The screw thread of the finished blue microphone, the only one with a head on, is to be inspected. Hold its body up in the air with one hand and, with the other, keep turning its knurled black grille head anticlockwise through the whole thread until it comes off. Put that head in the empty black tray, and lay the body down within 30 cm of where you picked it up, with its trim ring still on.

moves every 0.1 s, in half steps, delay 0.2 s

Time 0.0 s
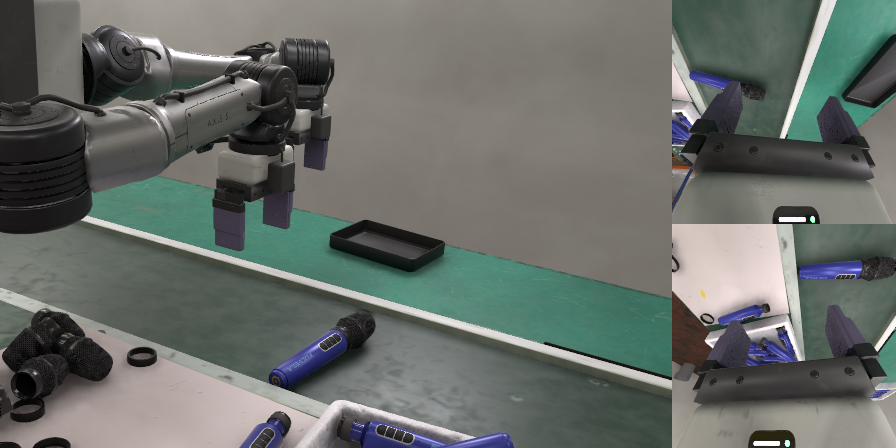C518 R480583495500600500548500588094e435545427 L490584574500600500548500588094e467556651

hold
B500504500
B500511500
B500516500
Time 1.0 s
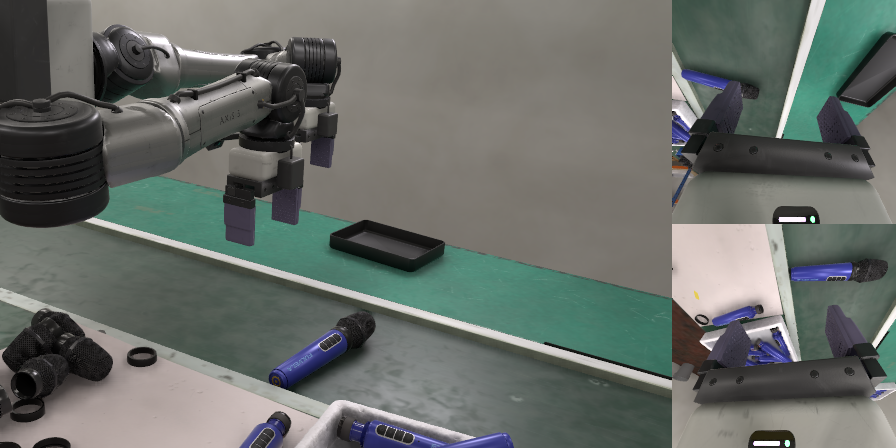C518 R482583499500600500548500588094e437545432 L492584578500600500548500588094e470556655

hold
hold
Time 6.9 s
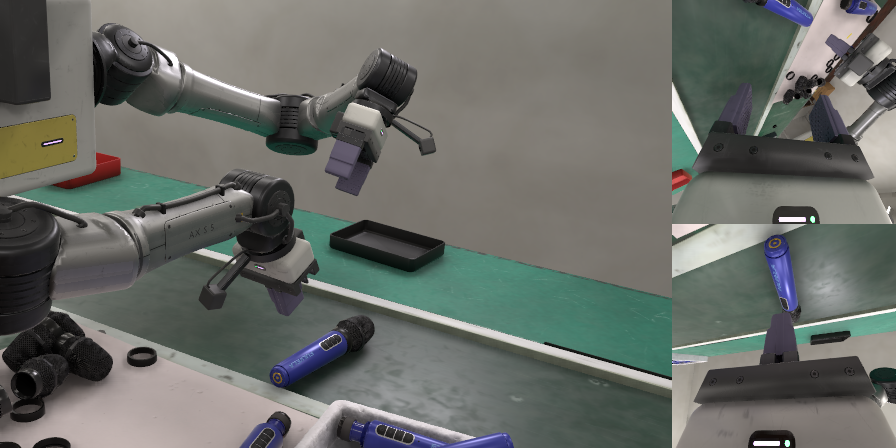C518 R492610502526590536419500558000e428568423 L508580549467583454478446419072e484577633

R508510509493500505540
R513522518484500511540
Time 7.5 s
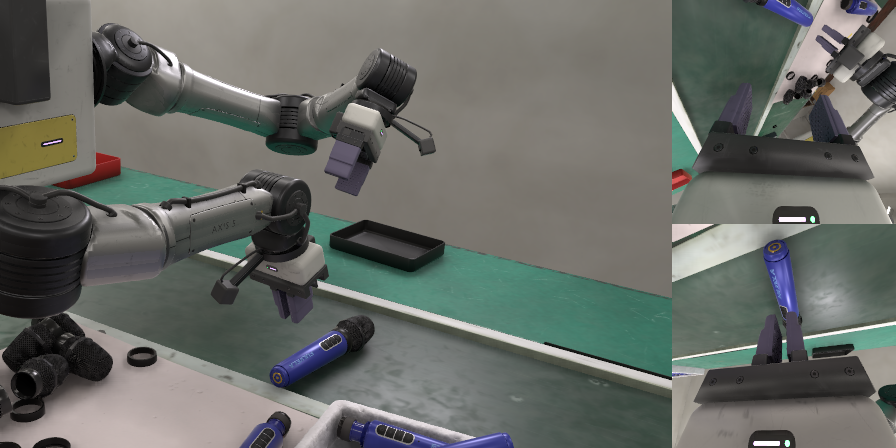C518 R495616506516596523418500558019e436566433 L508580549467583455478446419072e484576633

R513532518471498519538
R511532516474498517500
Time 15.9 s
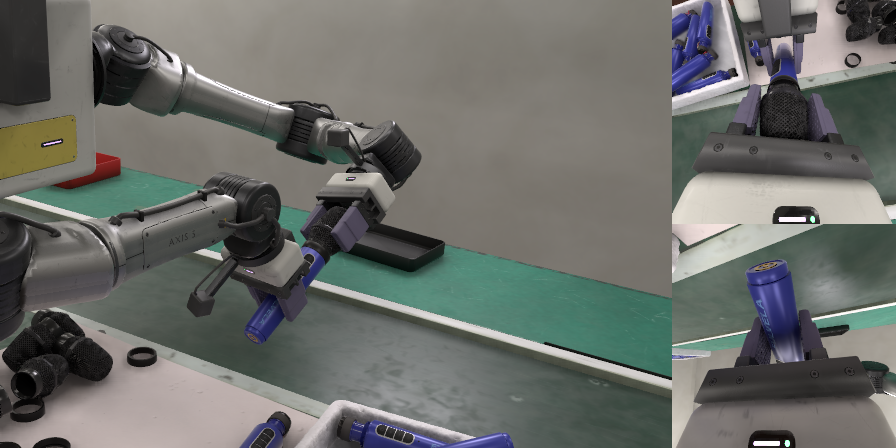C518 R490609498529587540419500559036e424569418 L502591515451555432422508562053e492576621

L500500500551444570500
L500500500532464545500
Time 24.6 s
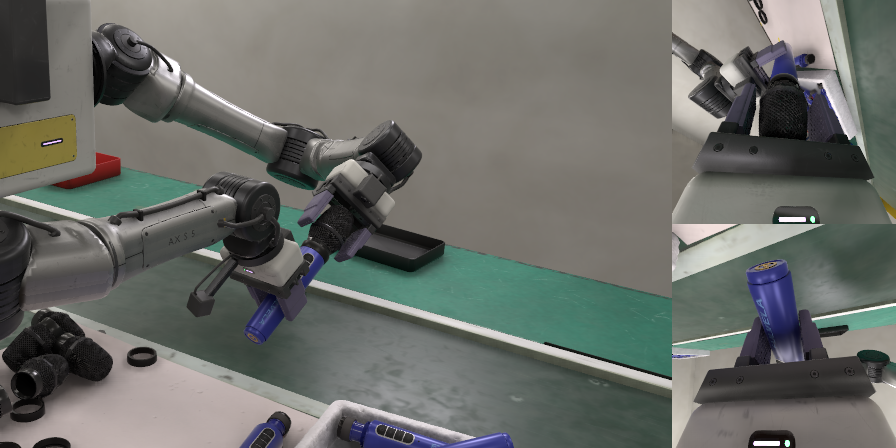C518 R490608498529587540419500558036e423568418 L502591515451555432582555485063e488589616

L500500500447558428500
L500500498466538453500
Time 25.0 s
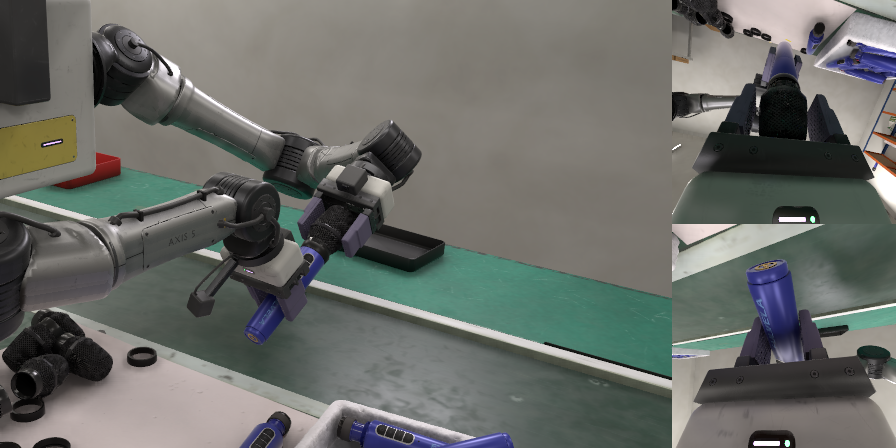C518 R490609498529587540419500558036e424568418 L502591515451555432582501442063e487592614

L500500502500500500482
hold
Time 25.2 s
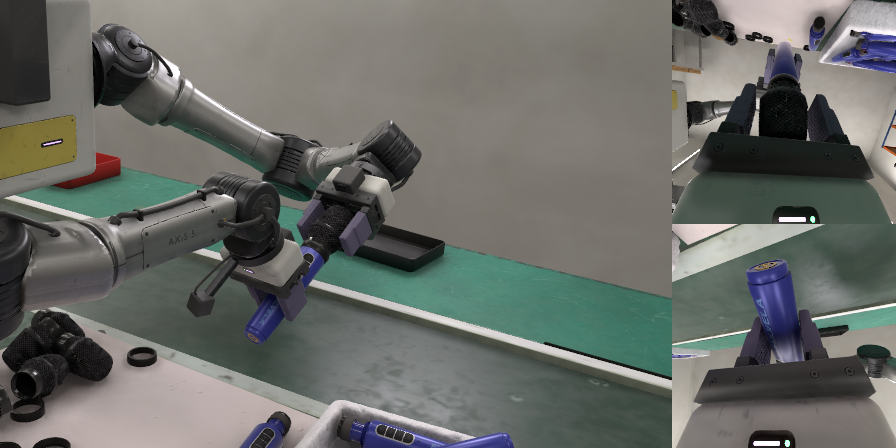C518 R490608498529587540419500558036e424568418 L502591515451555432581499442063e487592614

hold
hold
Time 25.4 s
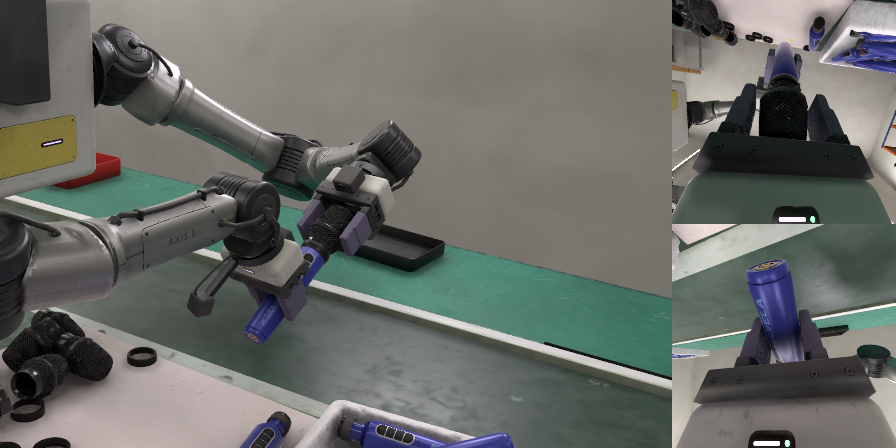C518 R490608498529587540419500558036e424568418 L502591515451555432581499441061e487592614

hold
hold
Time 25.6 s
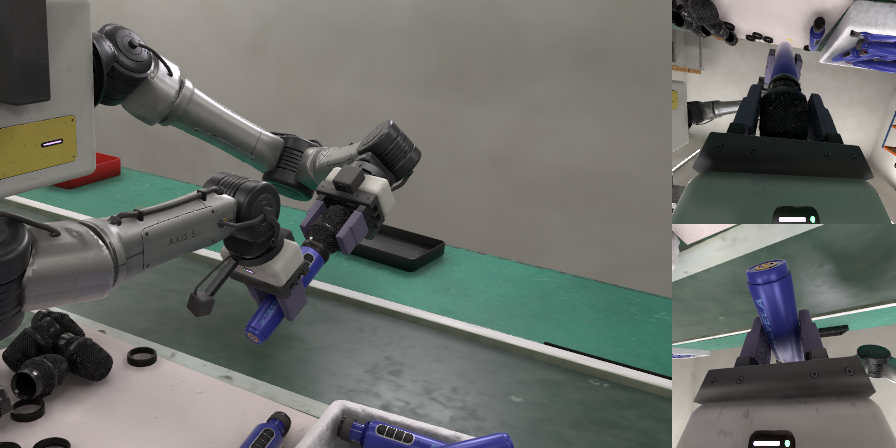C518 R490609498529587540419500558036e424568418 L502591515451555432581499441052e487592614

L502500500505496505500
L502500500524474532500
L502500500545450559500
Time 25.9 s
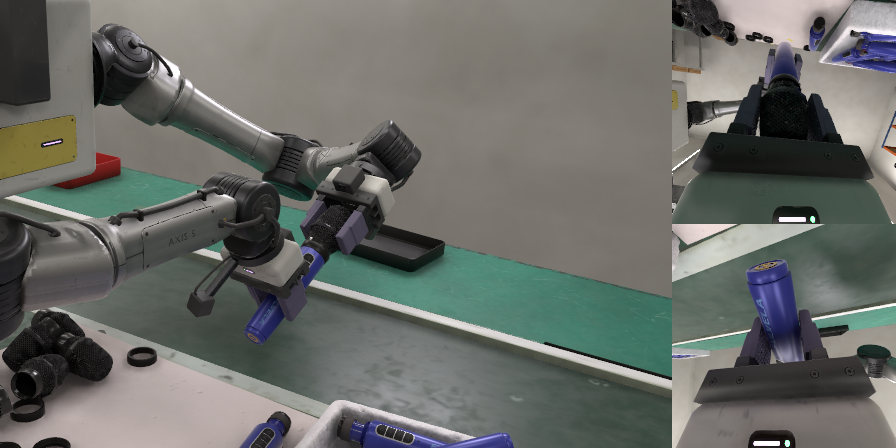C518 R490609498529587540419500558036e424569418 L502591515451555432581500442052e487592614

L500500500555440574500
L500500500556438578500
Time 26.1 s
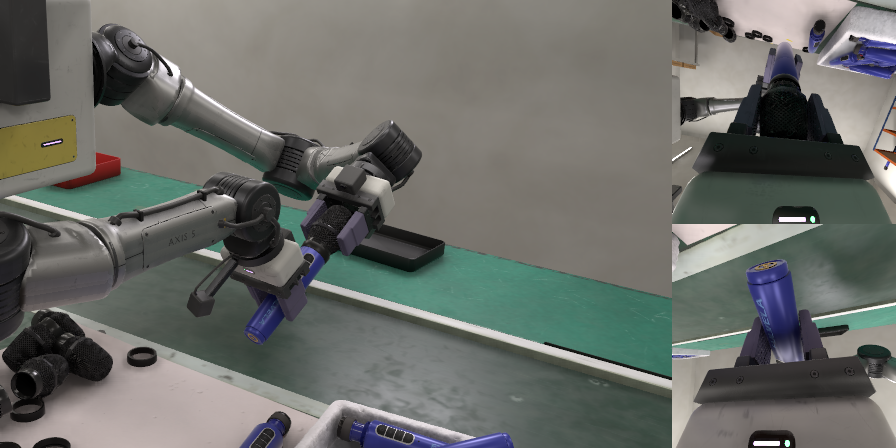C518 R490609498529587540419500559036e424569418 L502591515451555432586518453052e488591615

L500500500556436578500e508474513
L500500500556438578500
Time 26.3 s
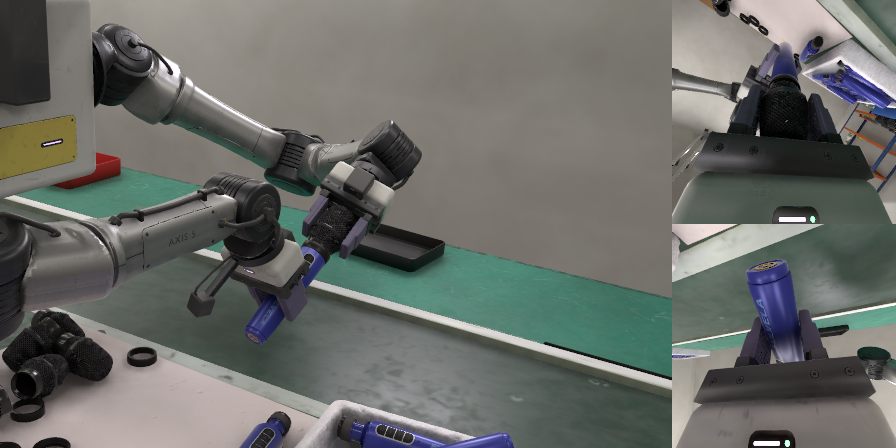C518 R490609498529587541419500559036e423569418 L502591515451555432584549479052e488589616

L500500500558438577500
L500500500558438577500
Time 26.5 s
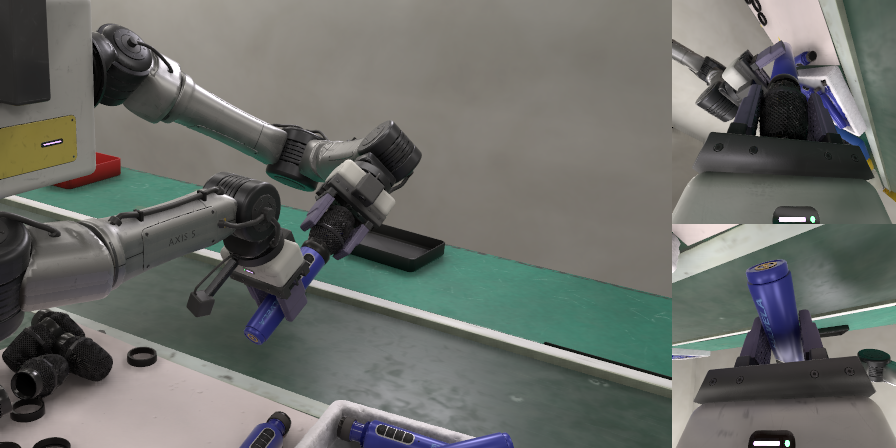C518 R490609498529587540419500559036e423568418 L502591515452555432568572509052e489586617

L500500500556438578500
L500500500556438578500
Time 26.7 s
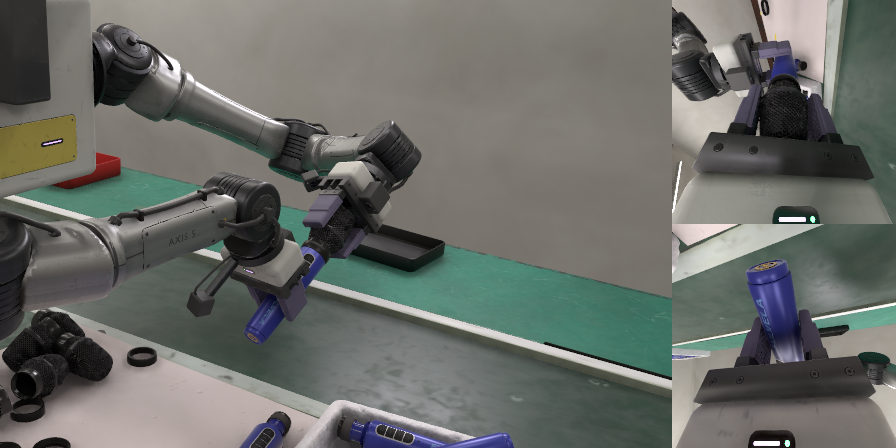C518 R490609498529587540419500559036e423569418 L502591515452555432541583538052e490584618

L502498502558438577500
L502498502558438577500
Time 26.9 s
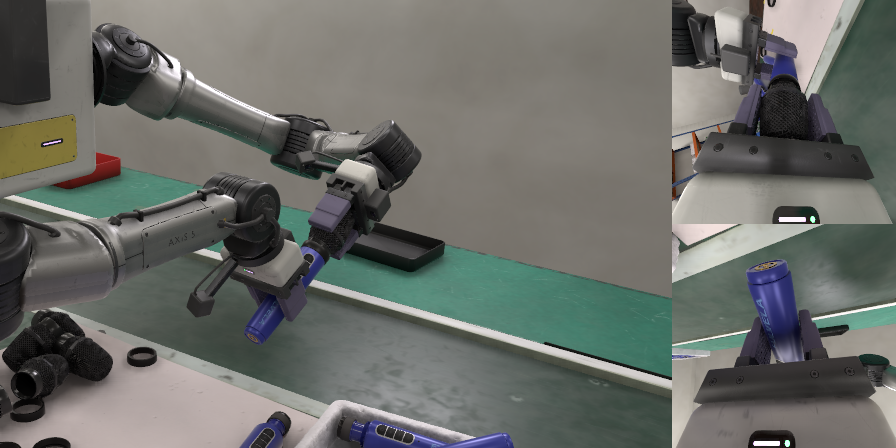C518 R490609498529587540419500559036e423568418 L502591515451555432506580560052e490582619

L502498502558436577500e508472509
L501498504558436577500
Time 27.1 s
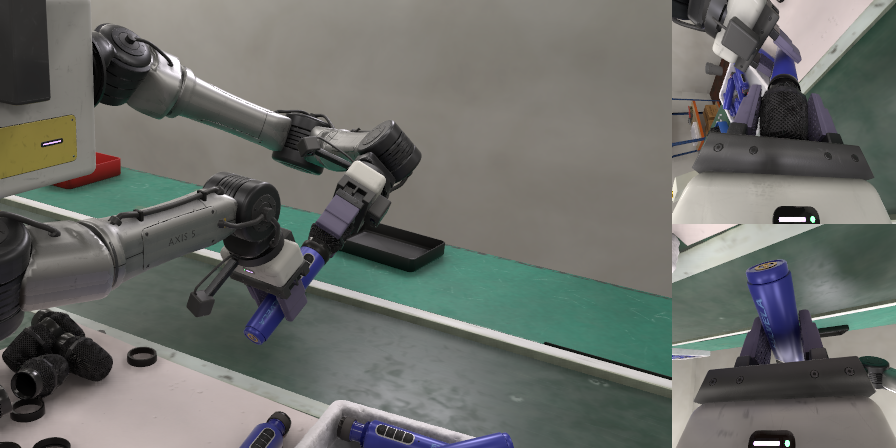C518 R490608498529587541419500559036e424568418 L502591515451555432470563572052e491580620

L503498504556438578500
L503498504556438578500
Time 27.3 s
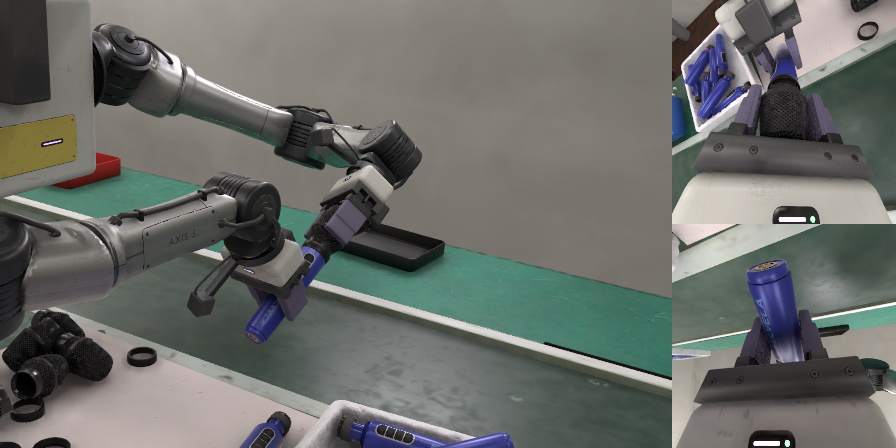C518 R490608498529587541419500559036e424568418 L502590515452555432439535571052e492577621

L503498504558438579500
L503498504553442574500
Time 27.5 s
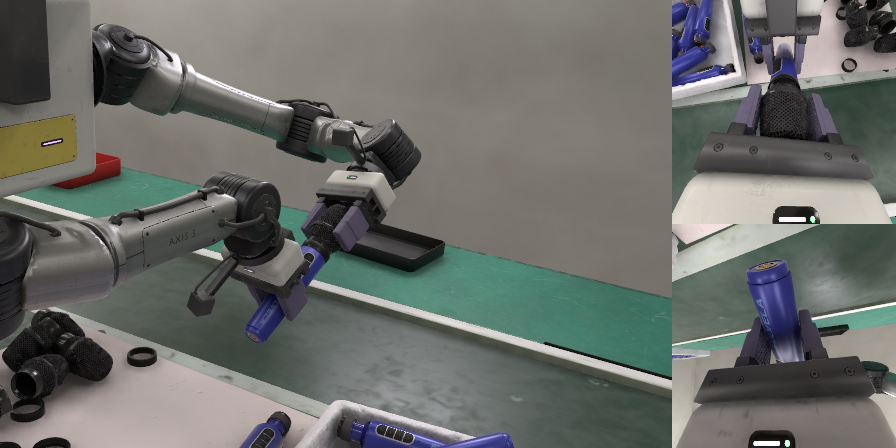C518 R490608499529587541419500559036e424568418 L502591516451554432419502559052e492575622

L502498502534462547500
L500498500
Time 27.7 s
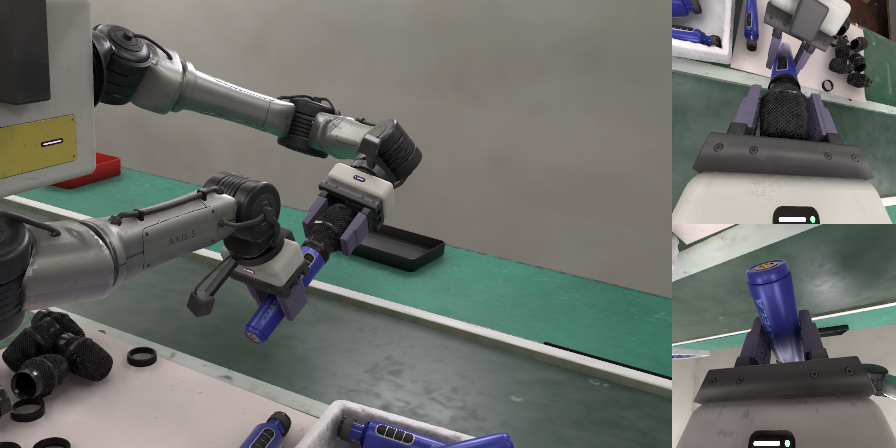C518 R490608498530587540419500558036e423568418 L503590516451555432413467536052e493573622

hold
hold
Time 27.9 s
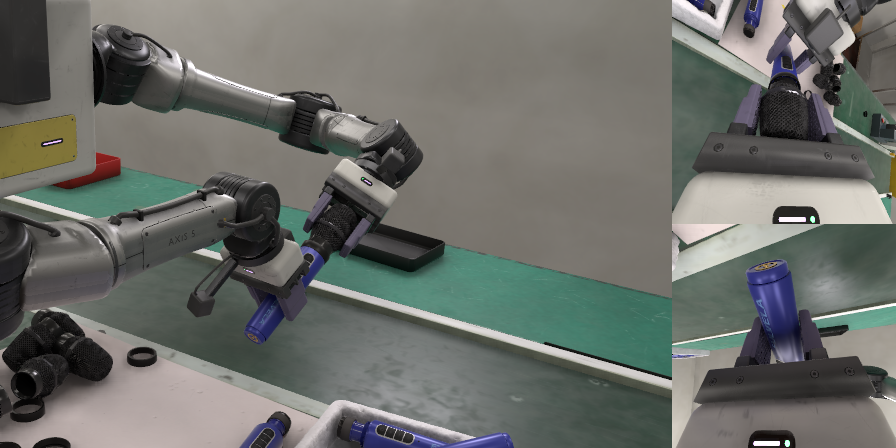C518 R490609498530587540419500558036e423568418 L503590516451555432415452523052e493572622

L511488514500500500500
L524476532
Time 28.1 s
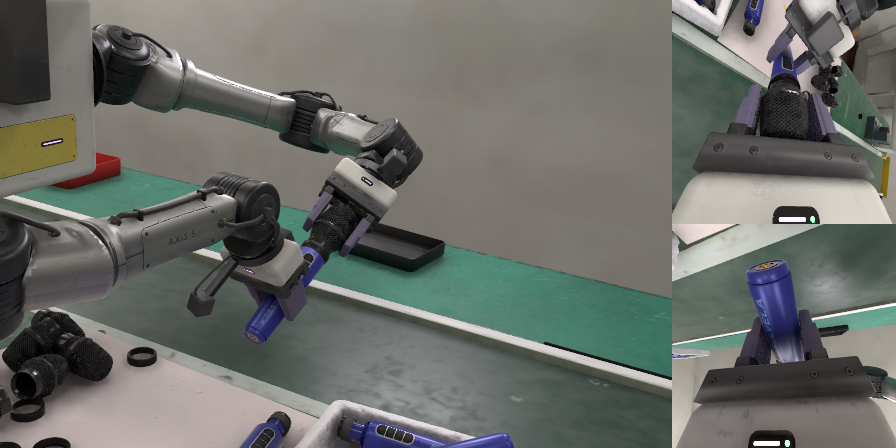C518 R490608498530587540419500558036e423568418 L503590516451555432415452522052e493572622

L534468555e492470534
L535472573504500497500
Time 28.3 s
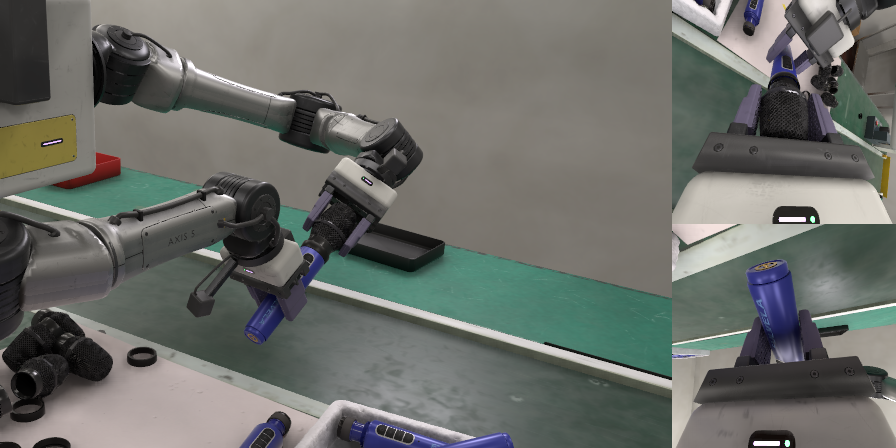C518 R490609498530587540419500558036e423568417 L504588518451555432415452522052e492571624

L532486594509500492500
L527502607514500489500
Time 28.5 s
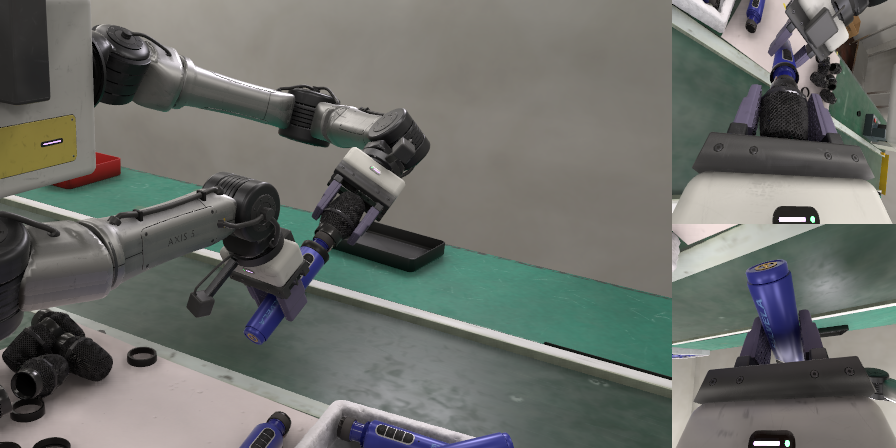C518 R490609498530587540419500558036e423569417 L507586522451555432415452522052e492569626

L523514612520500486500
L522518614522502484500
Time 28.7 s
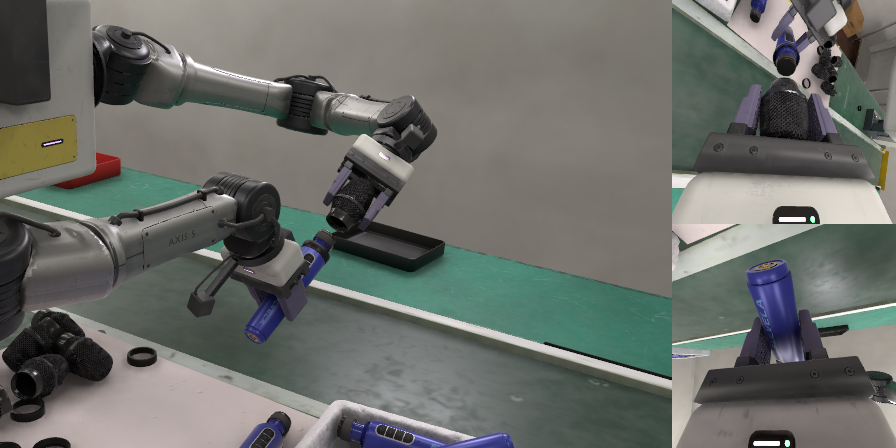C518 R490608498530587540419500558036e423569417 L511584535453559434413454520052e487564635

L522520614524502484500
L520522614526500483500
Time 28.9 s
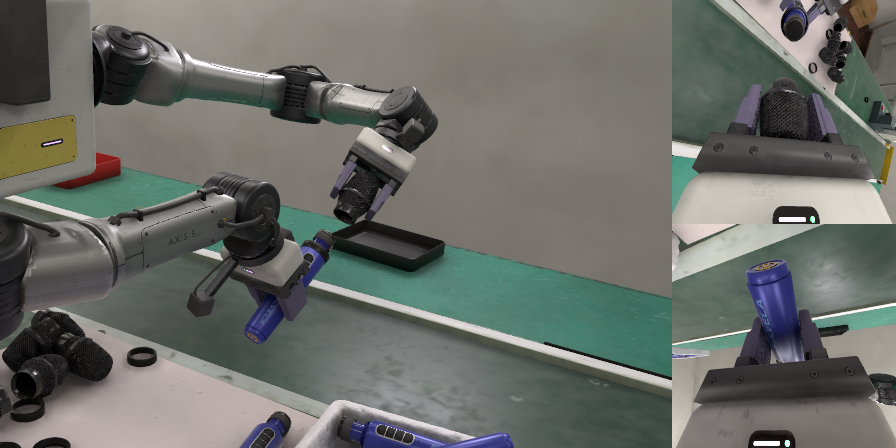C518 R490608498530587541419500558036e423569417 L513586547457566439411457517052e483560642

L520524614527500481500
L520526616529500479500
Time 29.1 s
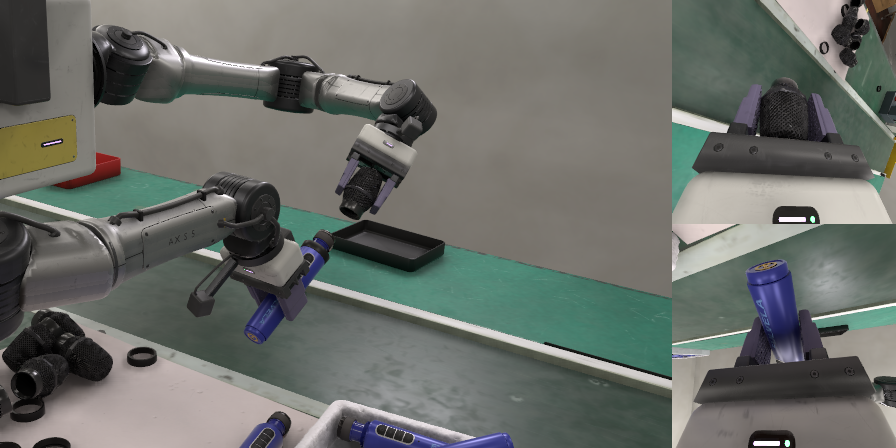C518 R490608498530587540419500558036e423569417 L515588559460573445409461514052e479557647

L520526616529500479500
L520528614529500479500
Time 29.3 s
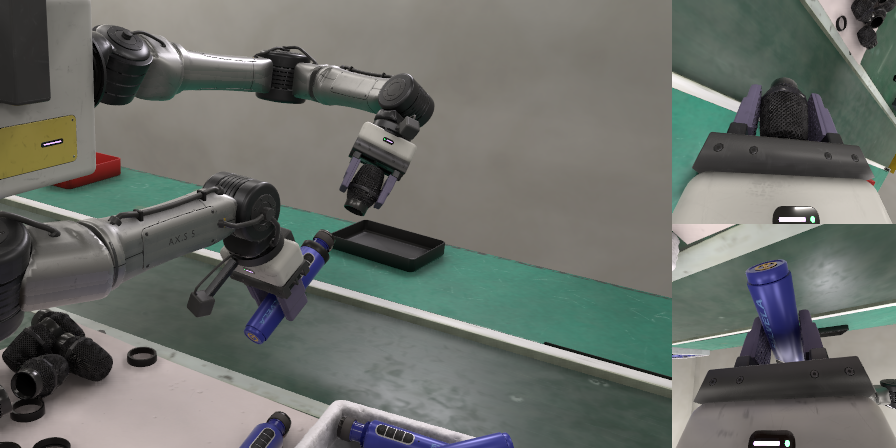C518 R490608498530587540419500558036e423569417 L517591571466581452406467510052e474553652

L520528614529500479500
L518528615527500481500
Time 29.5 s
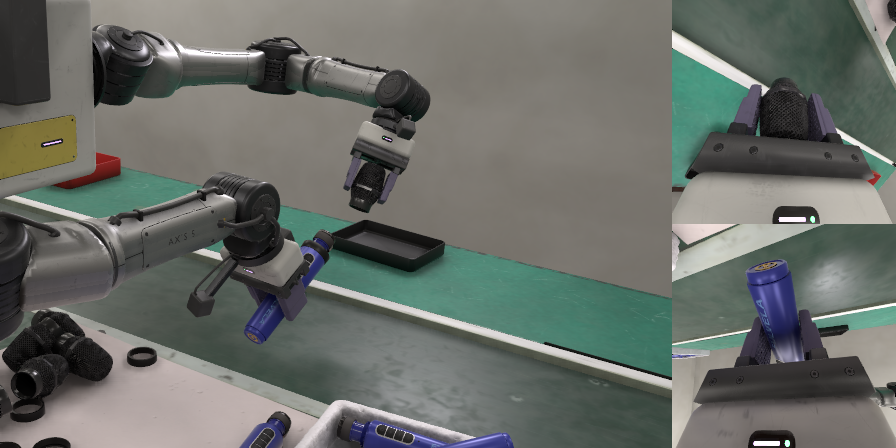C518 R490608498530587540419500558036e423569417 L519593583472588461404473507052e469550656

L518530615527500481500
L518532615527500481500
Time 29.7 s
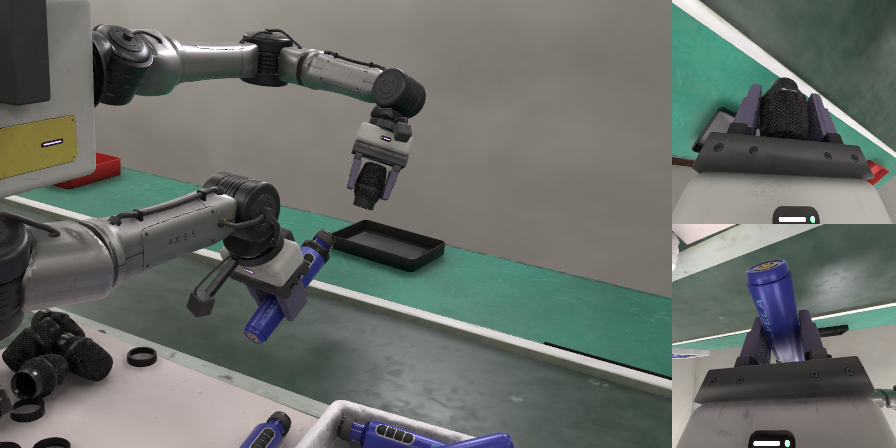C518 R490608498530587540419500558036e423569417 L520596592478592468403478505052e467548658

L519534612525500481500
L519536610524500484500
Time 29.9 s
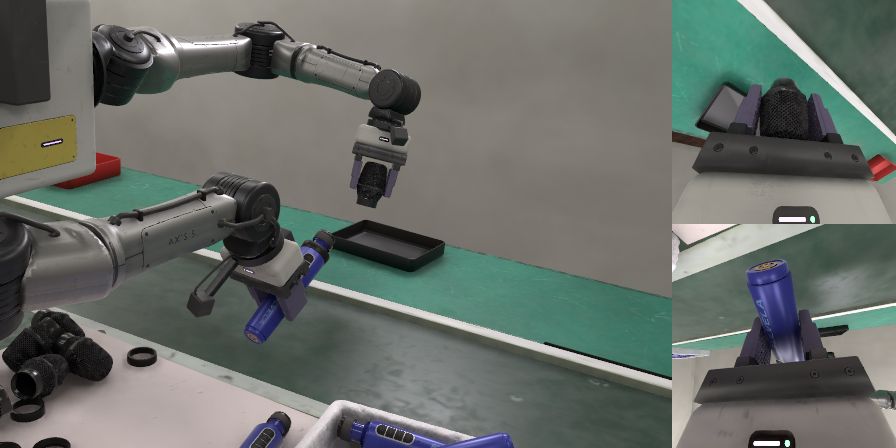C518 R490608498530587540419500558036e423569417 L522599604484596477401484503052e463545661

L516538605520500484500
L515542599518500487500
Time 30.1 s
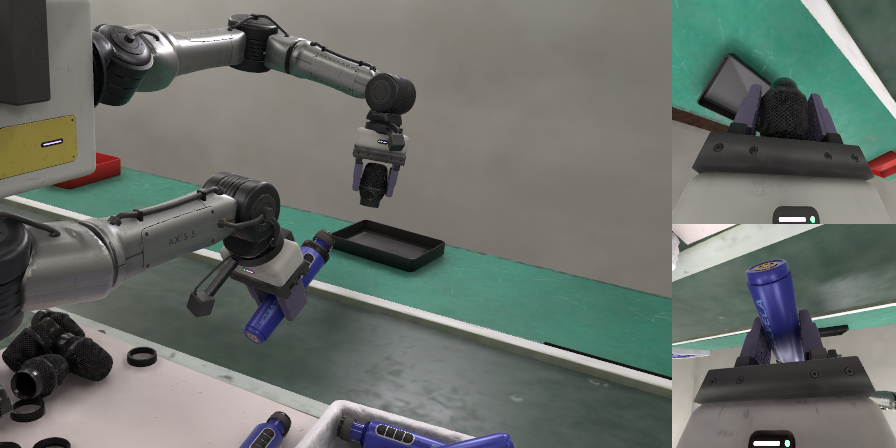C518 R490608498530587540419500558036e423569417 L524603619491599488400492502052e458541664

L510544580513500492500
L507544554507500495500
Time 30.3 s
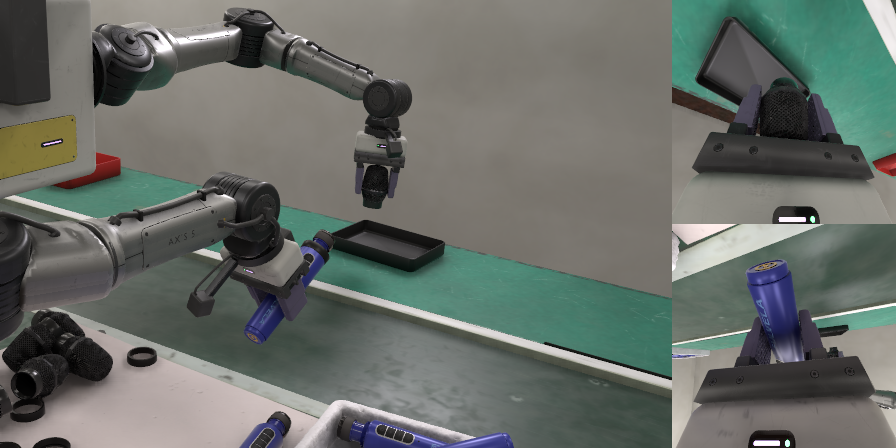C518 R490608498530587540419500558036e423569417 L526608630497600495400497501052e455539665

L504528526
L501510508
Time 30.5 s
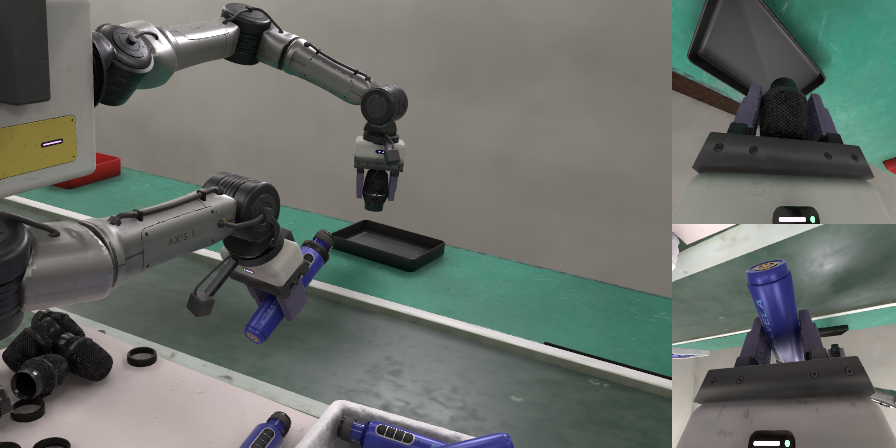C518 R490609498530587540419500558036e423569418 L527612638499600499400499501052e455539665

hold
hold
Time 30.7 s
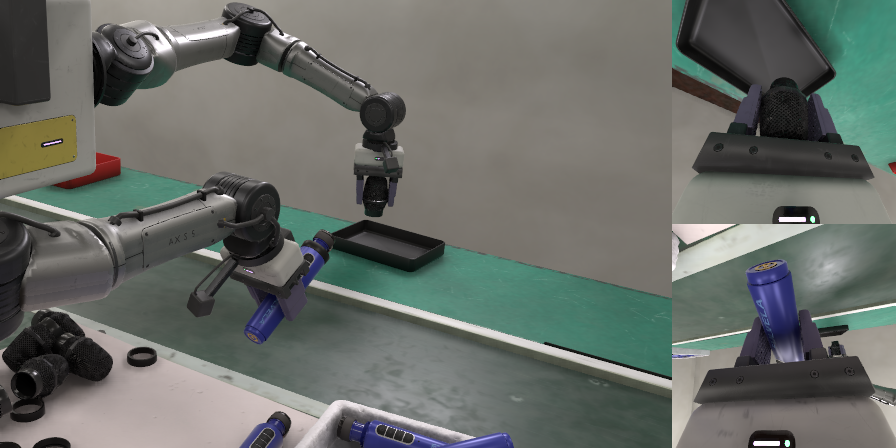C518 R490609498530587540419500558036e423569418 L527615640500600500400500501052e455539665

L500528500
L500558500
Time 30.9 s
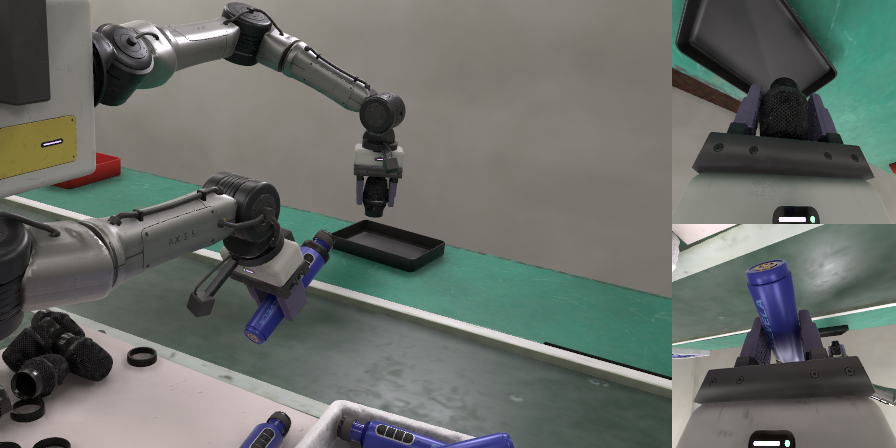C518 R490608498530587540419500558036e423569418 L527615640500600500400500501052e455539665

L500570498
L502562498
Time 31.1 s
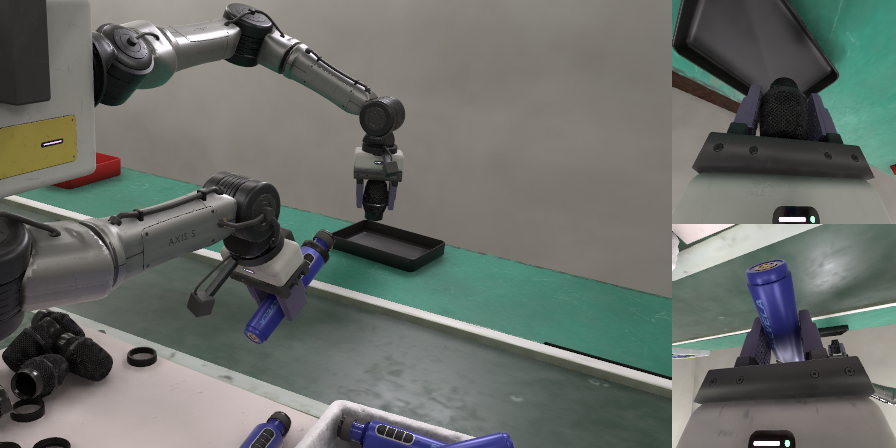C518 R490608498530587540419500558036e423568417 L527619640500600500400500501052e456539665

L500548500
L500534500500500500520
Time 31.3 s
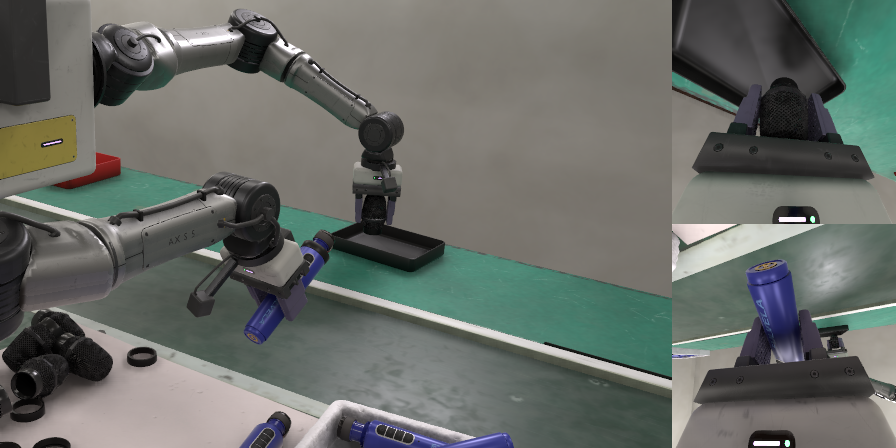C518 R490608498530587540419500558036e423569418 L527627640500600500400500501052e459543663

L500518500
hold
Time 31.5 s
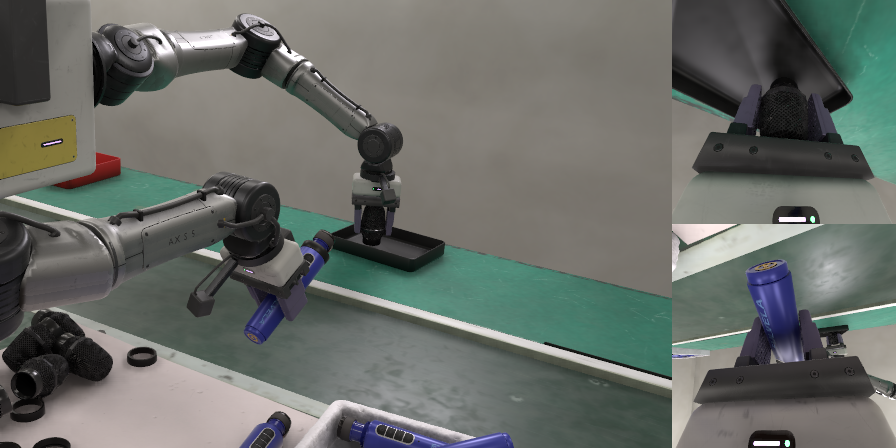C518 R490608498530587540419500558036e423568417 L527631640500600500400500501052e460545663

L500500500
hold
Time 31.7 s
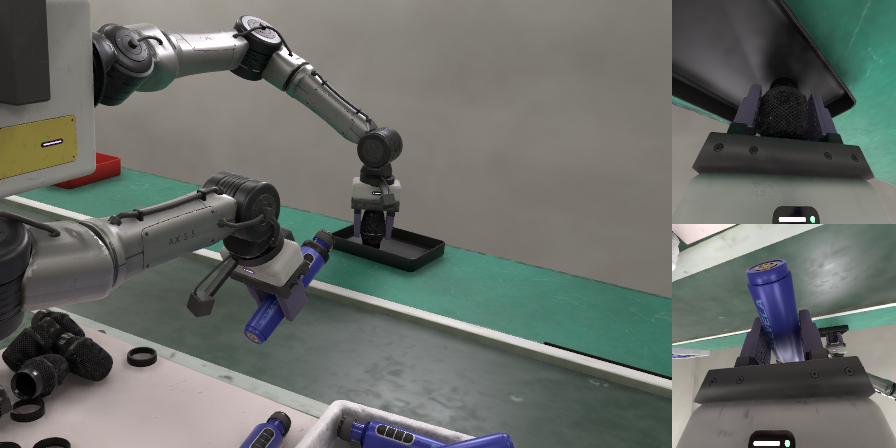C518 R490608498530587540419500558036e423569418 L527632640500600500400500501052e460545662

hold
hold
